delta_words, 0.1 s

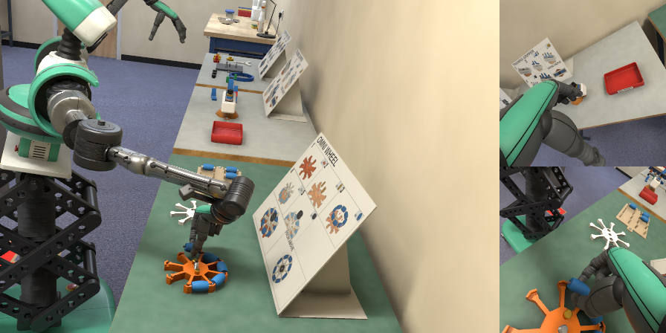R -48 628 1007, -22 97 -5, -25 -1 97, 8, tips 16 31 124, 16 62 125, 6 45 63, -10 43 56, -22 42 51. L -268 315 1912, 0 100 0, -94 0 -33, 96, tips 15 12 123, 21 -106 124, 4 -106 125, -13 -107 122, -28 -104 102. Base. Camera 663, 5 38 92, 99 -13 0

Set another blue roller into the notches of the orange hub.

R right 1 down 5 near 1 tipright 1 close 8t501513496i501489496m500500500r500499500l500500500 L right 0 B500500500
